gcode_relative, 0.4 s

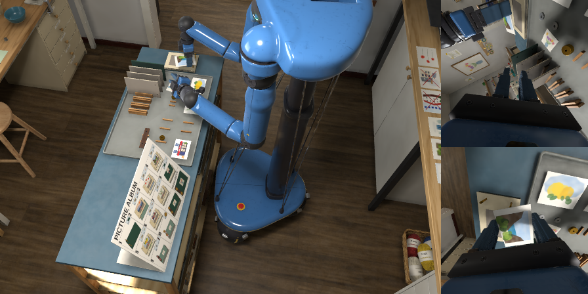R 399 -340 92, 3 -5 -100, -25 97 -5, 71. L 444 -144 155, 49 -81 -32, 31 51 -80, 22. Base. Camera 155 1089 1510, 3 -54 -84, -100 -6 1

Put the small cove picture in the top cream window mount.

T1 G91 G1 X27.5 Y-36.7 Z-17.1 A1.7 B0.7 C-13.4 S69.1
T2 G91 G1 X33.7 Y-4.5 Z4.3 A18.7 B2.4 C3.3 S22.1
